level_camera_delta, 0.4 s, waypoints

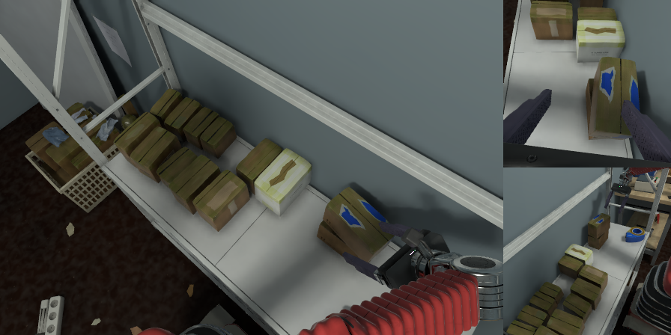R 199 794 250, -38 77 51, 80 -1 60, 105. Camera 1095, -7 86 50, 100 8 0

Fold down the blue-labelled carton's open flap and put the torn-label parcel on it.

R500499499500500500500
